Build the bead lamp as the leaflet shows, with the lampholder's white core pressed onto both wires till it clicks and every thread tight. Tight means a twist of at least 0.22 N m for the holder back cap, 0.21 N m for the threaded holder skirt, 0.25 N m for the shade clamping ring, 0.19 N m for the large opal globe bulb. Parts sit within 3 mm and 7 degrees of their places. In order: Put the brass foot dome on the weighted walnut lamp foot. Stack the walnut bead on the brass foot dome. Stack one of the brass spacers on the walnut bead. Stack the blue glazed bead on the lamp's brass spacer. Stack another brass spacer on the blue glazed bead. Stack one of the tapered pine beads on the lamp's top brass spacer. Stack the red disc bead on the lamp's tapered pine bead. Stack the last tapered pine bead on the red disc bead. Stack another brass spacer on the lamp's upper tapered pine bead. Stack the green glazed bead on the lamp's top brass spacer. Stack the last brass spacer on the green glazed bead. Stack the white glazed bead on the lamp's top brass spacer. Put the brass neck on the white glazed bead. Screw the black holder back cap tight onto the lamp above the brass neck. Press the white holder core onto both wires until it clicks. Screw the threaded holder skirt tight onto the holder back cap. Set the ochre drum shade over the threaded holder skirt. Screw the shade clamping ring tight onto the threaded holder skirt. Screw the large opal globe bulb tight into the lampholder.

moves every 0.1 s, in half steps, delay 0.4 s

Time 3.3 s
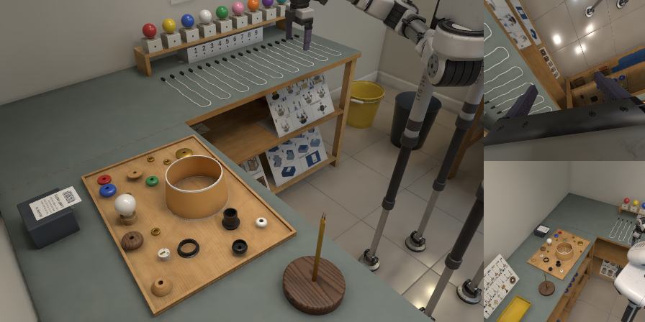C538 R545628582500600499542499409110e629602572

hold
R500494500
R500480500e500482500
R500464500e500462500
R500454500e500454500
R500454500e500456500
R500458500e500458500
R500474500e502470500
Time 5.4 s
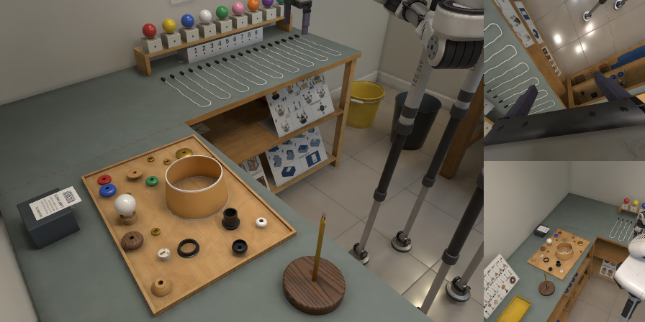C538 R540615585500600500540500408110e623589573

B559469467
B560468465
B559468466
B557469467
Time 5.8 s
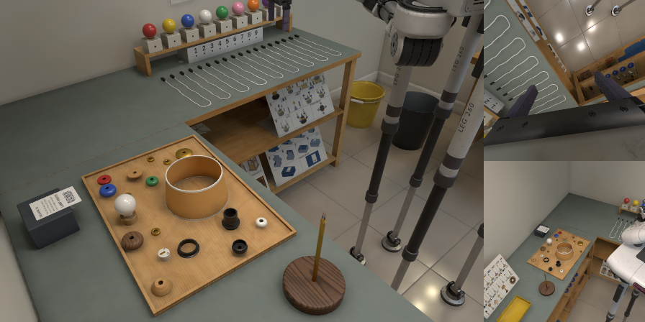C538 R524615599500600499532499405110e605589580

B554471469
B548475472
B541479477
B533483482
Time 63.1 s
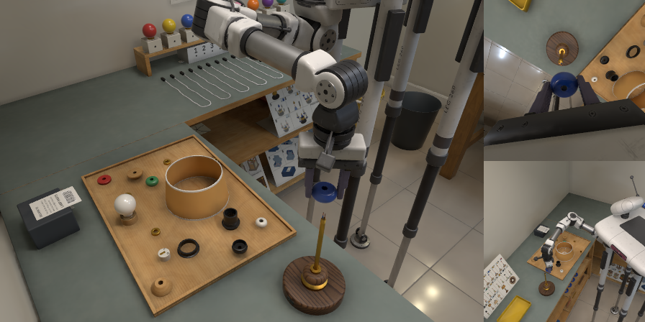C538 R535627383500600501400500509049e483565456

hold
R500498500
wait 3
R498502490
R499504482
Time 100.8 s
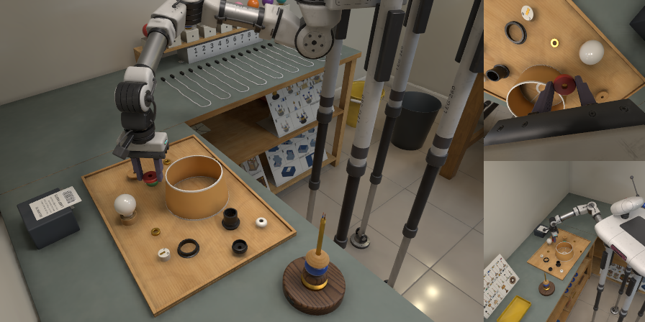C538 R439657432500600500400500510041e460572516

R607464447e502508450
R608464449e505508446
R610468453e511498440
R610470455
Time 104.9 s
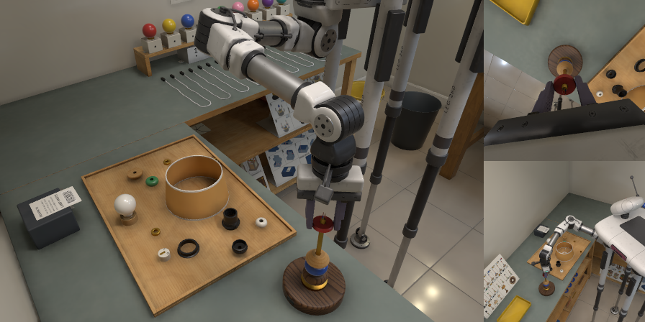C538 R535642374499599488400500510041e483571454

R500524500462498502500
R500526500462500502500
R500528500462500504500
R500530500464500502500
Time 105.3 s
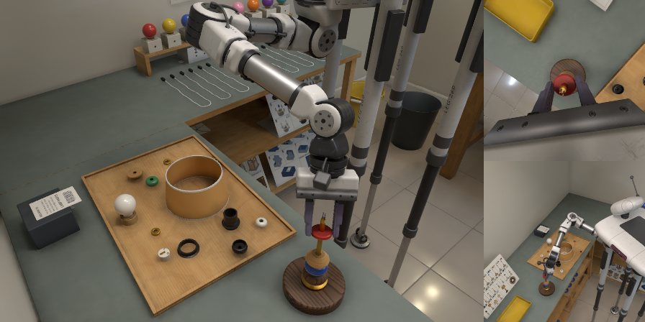C538 R535647374496592460400500509042e477570461

R500532502468500503500
R502536502480500501500
R502538502
R500530500
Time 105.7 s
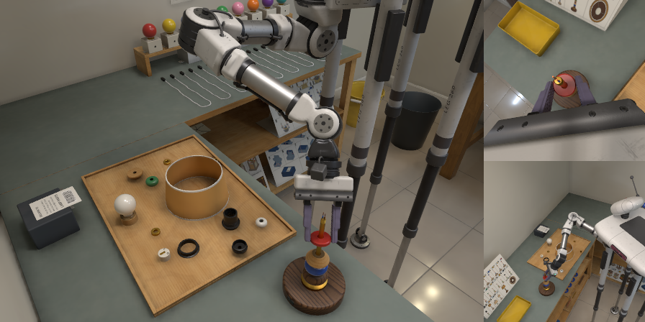C538 R535652374494577436400500509042e472577465

R500520500
hold
hold
hold
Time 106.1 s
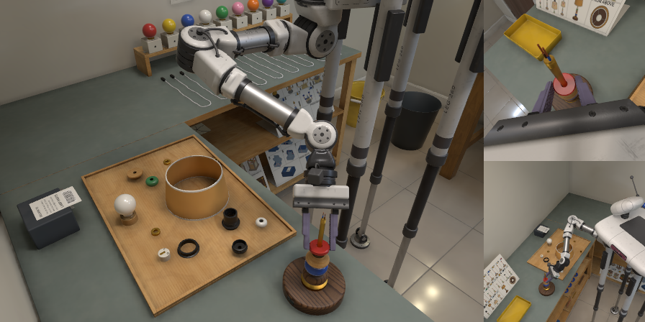C538 R535659374494570429400500509041e470586466

R500502500500500500523
hold
hold
R500498498
hold
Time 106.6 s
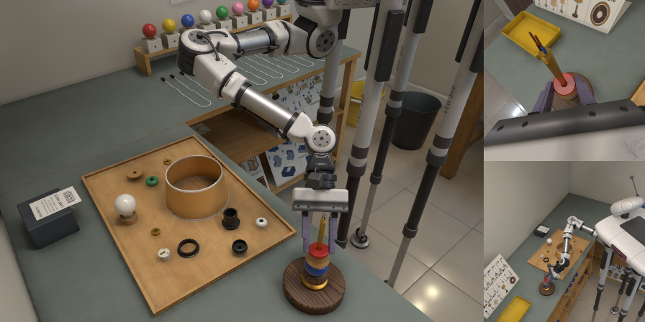C538 R535660374494571429400500509041e470587466

hold
R500498504
R497490522e495484512
R492480546502500500500
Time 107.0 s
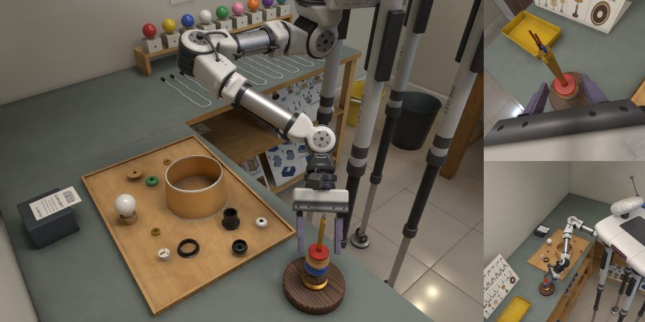C538 R535660374494571430400500509064e470587466

R465472568508498500500
R438468581512496499500e467432599
R418468582516496499500
R410472578518494499500e478434625
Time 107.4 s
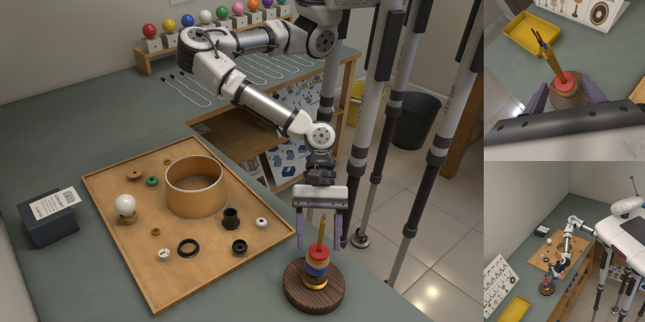C538 R535659377494571430400500509064e470586467

R406474574518494499500e480462633
R402476574518494501500e486486631
R401478571518494501500e492500628
R401480571518494499500e505494616
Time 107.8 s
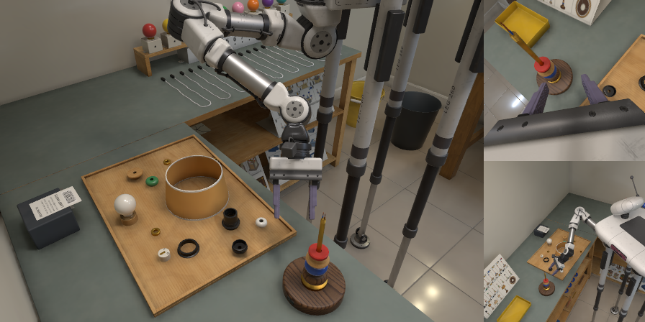C538 R519651396497578438400500506064e463570492

R399484571520494499500e507508606
R399490571520494501500e510512593
R399498571518494501500
R399504571518494501500
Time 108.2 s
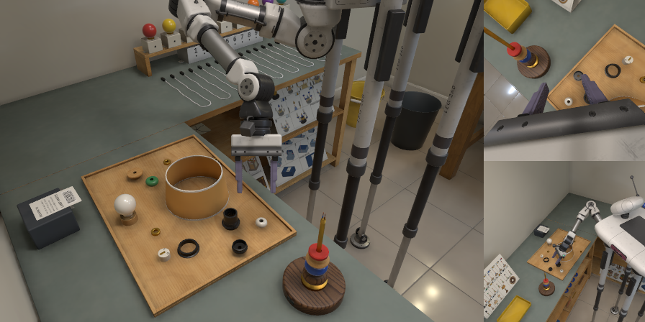C538 R501647409499584446400500502064e461568513

R399510571520494501500
R399516571520494503500
R399522571520494503500
R401526571518494503500
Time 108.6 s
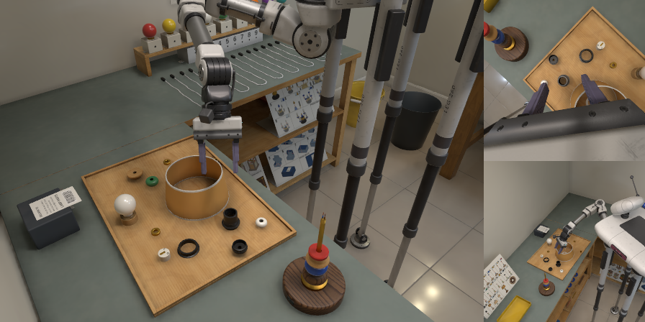C538 R480645425501591458400500497064e463569534

R403532570518494503500
R403538570518494503500
R405542568518496503500
R405544568518496503500
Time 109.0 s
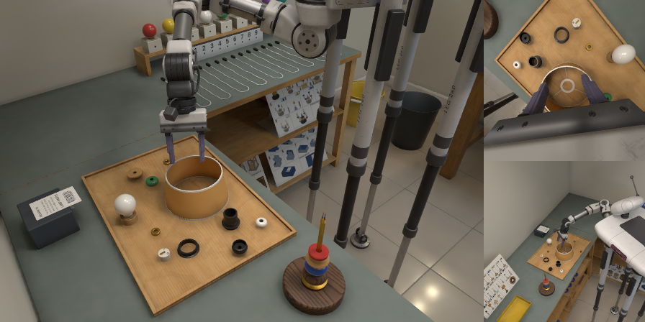C538 R456649442502596473400500492064e466572545

R405548568518494503500
R407552566518494503500
R411558562516496503500
R419560556516496505500
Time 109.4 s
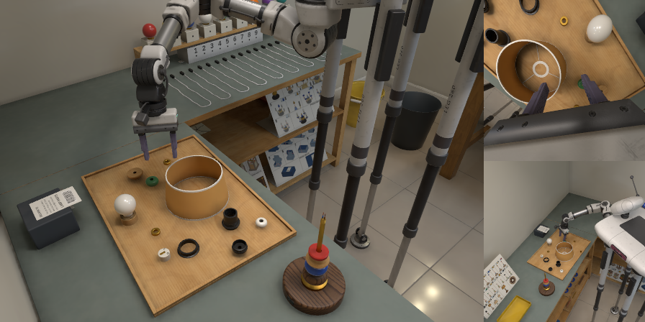C538 R438657455502599483401500488064e466575547

R440560541512496505500
R463554524508498502500
R483542511
R496530502
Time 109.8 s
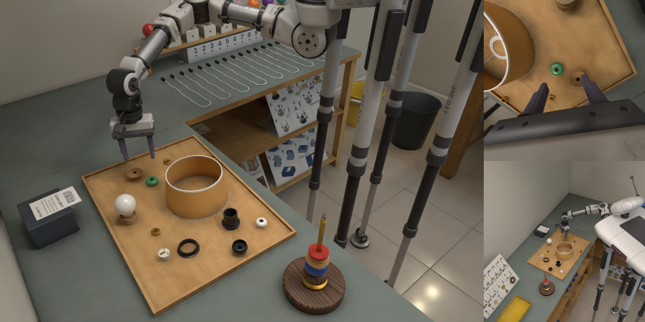C538 R419668469502600495401501485064e464581545

R500518498
R500510500
R500506500
hold
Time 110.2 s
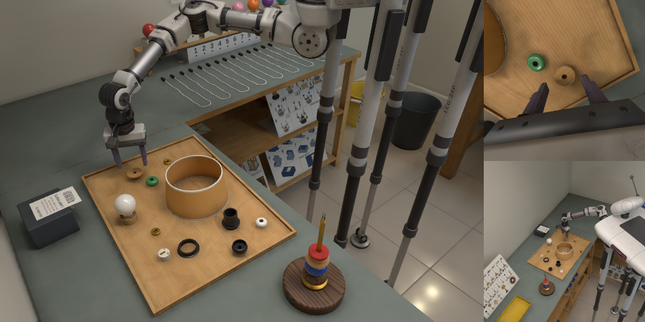C538 R412679474501600500401501483064e462587541

hold
hold
hold
hold
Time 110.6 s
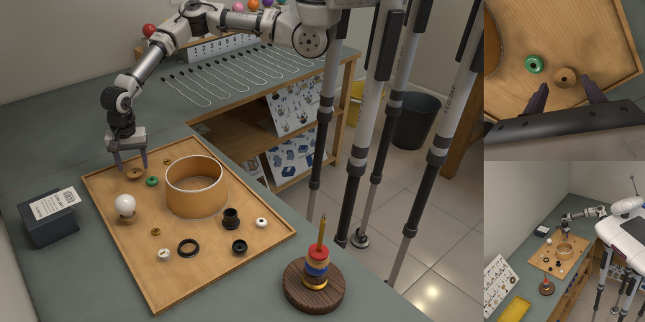C538 R412681473500600500401500483064e462589541

hold
R500512500
R498526498
R500530498
R500524500
R500518500
R500512500
R500506500
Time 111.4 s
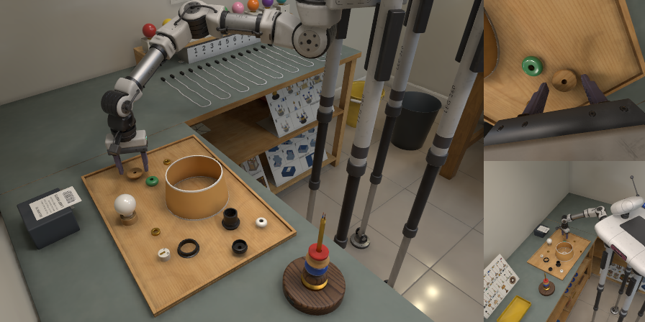C538 R412684473500600500401500483064e462590540

R500502500
hold
hold
R500500500500500500480
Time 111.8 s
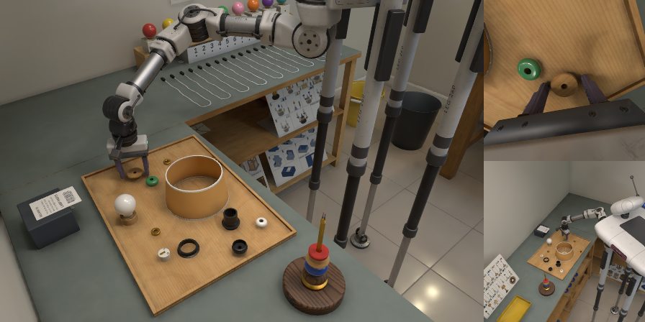C538 R412688473500600500401500483064e461593540

hold
hold
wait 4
R500500500500500500493
R500488500500500500504
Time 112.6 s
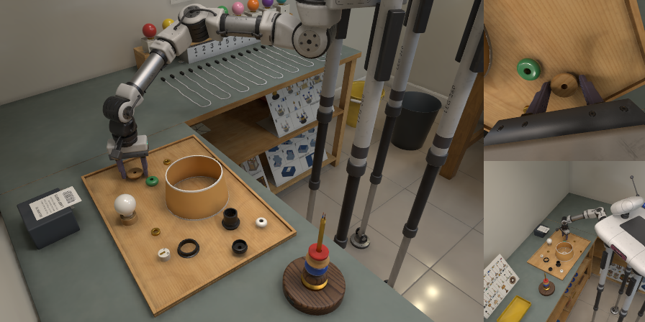C538 R412688473500600500401500483049e461593540

R500466500
R512440493
R533420478500502500500
R556414463
R574418451500504500500
R585424444500506498500
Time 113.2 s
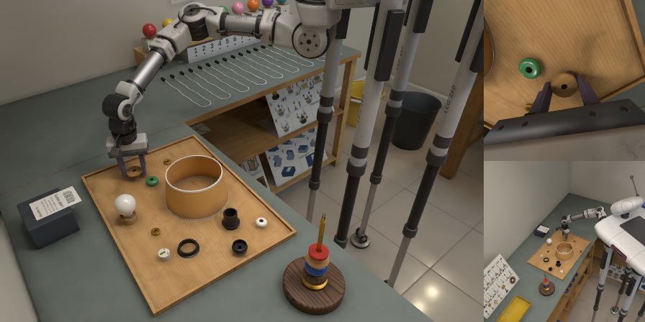C538 R412683473500600500401500483049e462589541

R589428442500506498500
R589432440500504498500
R591432440500504498500
R591434440500506498500e503464472
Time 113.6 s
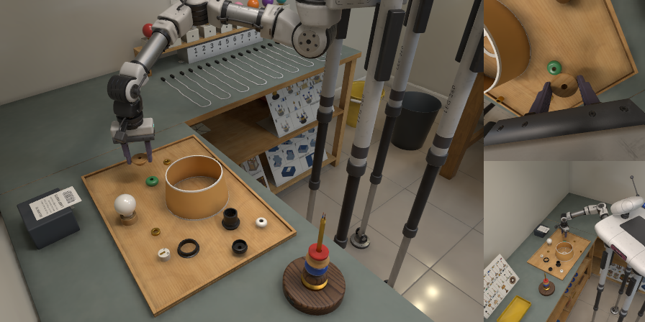C538 R425666465499600500401499486049e463576541

R593436438500506500500e495490472
R593440438500506500500
R595444436500506498500e490498455
R597448436500506498500e491498446
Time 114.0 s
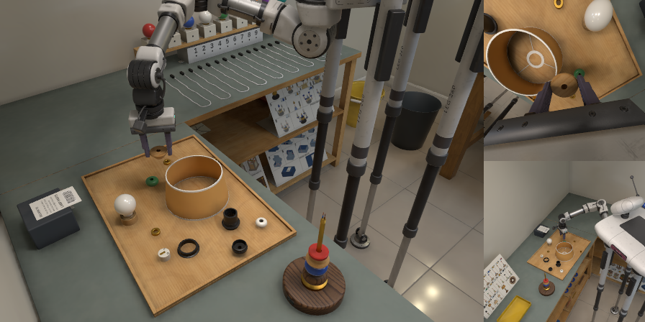C538 R444651452500600500401500489049e465567536

R597454434500506498500e493492436
R599458435500506500500e489506425
R601464433500504500500e492508418
R603472431498506500500
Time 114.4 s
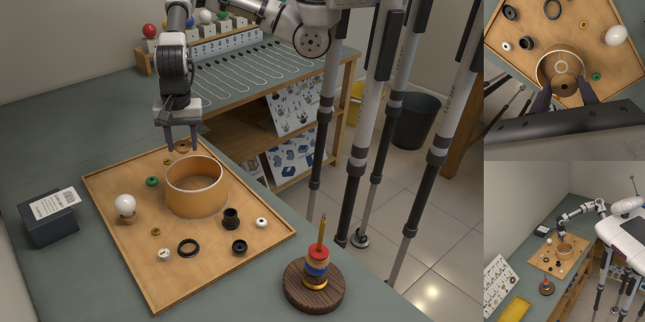C538 R464638439500600500400500494049e463566526

R603476431498506498500e506498404
R605482431500506498500e507514396
R605490429500506498500e517510391
R606494427500506500500e529496391
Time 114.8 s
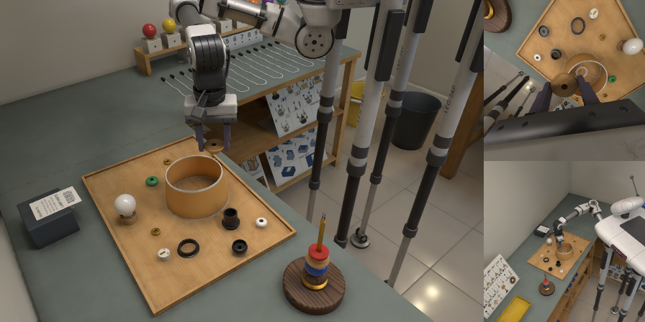C538 R485629425499600501400500498049e462565509

R606494427500506500500
R602496425498506500500
R600498423498506500500
R586500426498506500500
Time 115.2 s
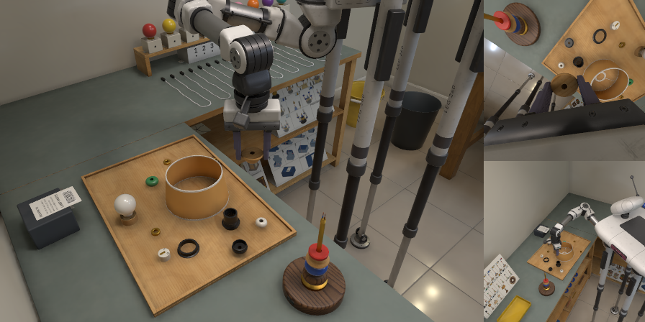C538 R507626409500600501400500503049e466566486

R565502433
R539504446
R516506461
R501506474
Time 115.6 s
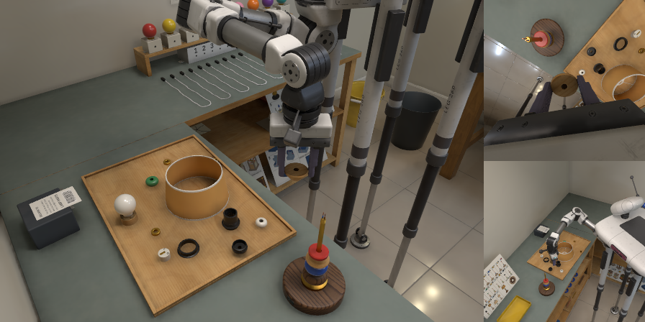C538 R529626393500600501400500507049e477564464

R497504486
R498502492500502500500
hold
hold
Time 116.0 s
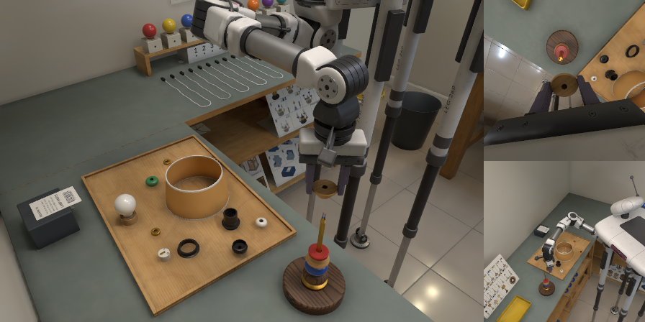C538 R536627383500600500400500508049e483566456

hold
hold
hold
hold
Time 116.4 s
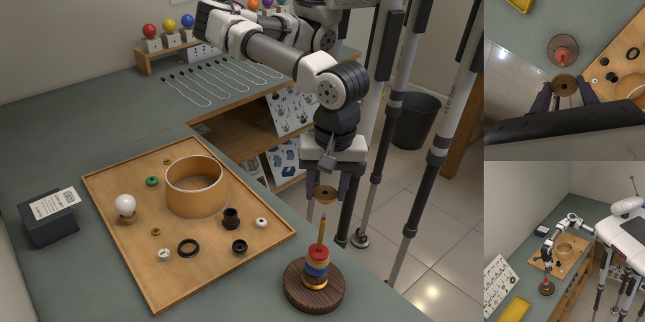C538 R536627381500600500400500509049e484566455

hold
R498498490
R499500480
R499504474
R499506474
R497510480
R499514488
R500518494
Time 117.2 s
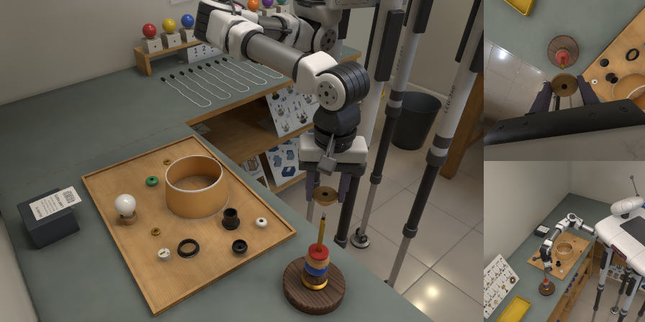C538 R535627379500600500400500509049e485567453

R500520498
R500524500
R498528500498500498500
R498536500492500500500
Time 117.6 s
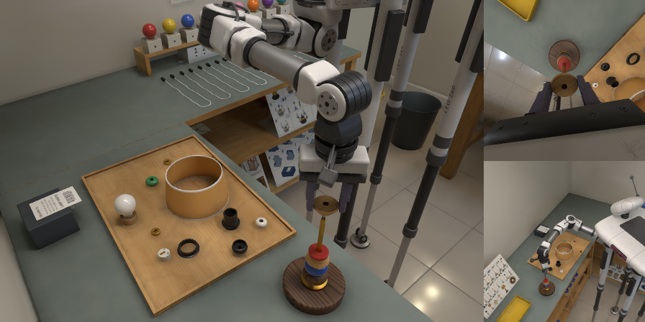C538 R535629375500600500400500509049e487569451

R500546500482500501500
R500544498472500503500
R500538498466500502500
R500536498464500502500
